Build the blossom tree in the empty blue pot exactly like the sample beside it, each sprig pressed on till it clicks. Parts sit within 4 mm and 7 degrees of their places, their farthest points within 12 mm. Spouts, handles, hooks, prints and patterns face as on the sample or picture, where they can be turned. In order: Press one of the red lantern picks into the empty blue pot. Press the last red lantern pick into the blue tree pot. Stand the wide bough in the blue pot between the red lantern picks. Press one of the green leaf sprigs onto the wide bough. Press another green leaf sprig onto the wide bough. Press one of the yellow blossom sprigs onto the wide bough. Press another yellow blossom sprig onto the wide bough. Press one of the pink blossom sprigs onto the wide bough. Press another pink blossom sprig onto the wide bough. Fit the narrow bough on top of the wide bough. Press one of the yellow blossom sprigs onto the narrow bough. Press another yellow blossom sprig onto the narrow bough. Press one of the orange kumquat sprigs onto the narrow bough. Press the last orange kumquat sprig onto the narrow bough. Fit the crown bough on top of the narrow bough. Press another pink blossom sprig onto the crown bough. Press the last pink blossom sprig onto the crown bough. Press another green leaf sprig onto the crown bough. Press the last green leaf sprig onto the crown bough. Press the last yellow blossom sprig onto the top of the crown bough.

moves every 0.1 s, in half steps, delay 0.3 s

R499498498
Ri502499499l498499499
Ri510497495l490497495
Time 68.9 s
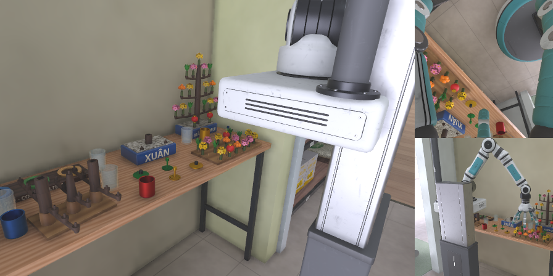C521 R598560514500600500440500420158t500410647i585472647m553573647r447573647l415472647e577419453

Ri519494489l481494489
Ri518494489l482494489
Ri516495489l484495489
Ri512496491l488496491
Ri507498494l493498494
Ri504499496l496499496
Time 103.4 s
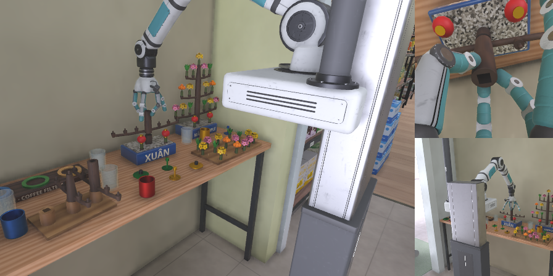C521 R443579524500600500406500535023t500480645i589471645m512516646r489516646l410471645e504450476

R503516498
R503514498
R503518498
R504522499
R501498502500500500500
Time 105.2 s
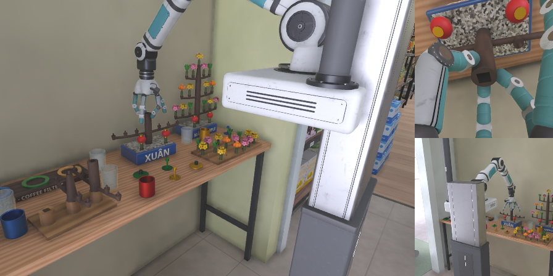C521 R442581523500600500406500535026t500478646i589471645m513517647r488516646l410471645e504451477

R502478499t500492501i513496492m505507500r494507500l488496493
R506464498500498500500t500494502i513496492m504505501r496505501l487496492
R525460494500496500500t500498501i513496491m502502501l487496491
R550466487500492500500i512496491l490497493
R582484489500480500500l492497494
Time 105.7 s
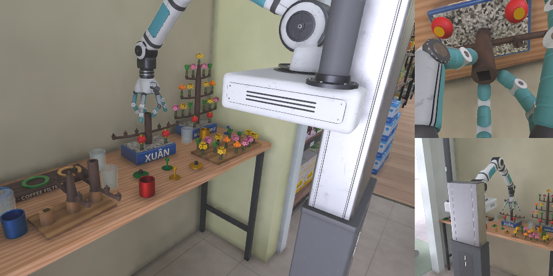C521 R443579523500600500406500535038t500473646i595469642m516522646r484522646l405469642e504449476

R606504495500468500500i506498495l494498495
R618522504500462500500
R617534512499460498500
R613542517499458498500
R610544520500458500500
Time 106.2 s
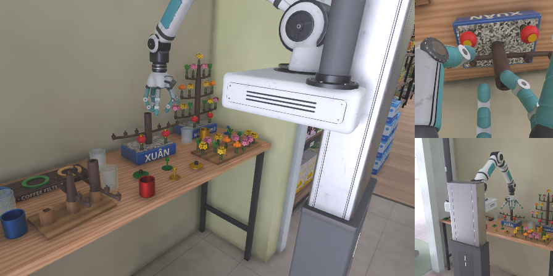C521 R459573521500600500402500520044t500470647i612464631m518524647r483524647l389464631e513438474

R608548521500458500500
R607552522502456499500
R604556522502458499500
R598558521502460499500
R584556519502464499500
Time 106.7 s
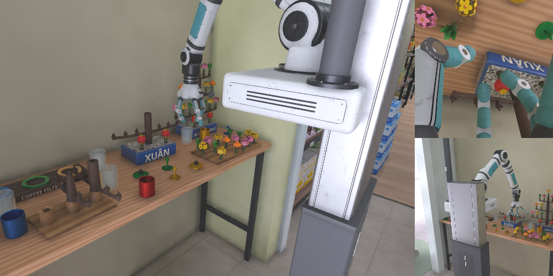C521 R489585526499600500402499482044t500470647i613464630m518524647r483524647l388464629e524436483

R568548517500470500500
R546536511500480500500
R525526506502490499500
R510514500
hold
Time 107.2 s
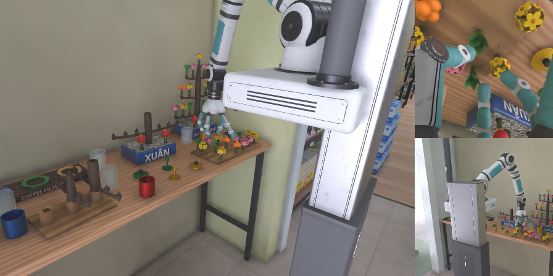C521 R513600532499600500414499449044t500470647i613464630m518524647r483524647l388464629e532444495

hold
R500496500500500500500
hold
hold
hold
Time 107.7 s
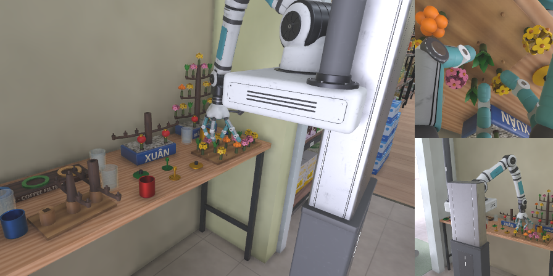C521 R516604532500600500417500445044t500470647i613464630m518524647r483524647l388464629e533447497

hold
hold
R500500497
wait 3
R500506500
R501514502
R501524502
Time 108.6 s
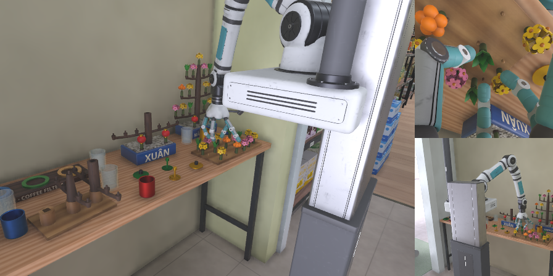C521 R516604532500600500417500445044t500470647i613464630m518524647r483524647l388464629e533447497

R502528499t500502500m499499500r501498500
R502524499t500503499m498498499r502497499
R502516499t500501500m499499500r501499500
R502508499t500503500m497497500r502497500
Rt500504500m496494500r502497500
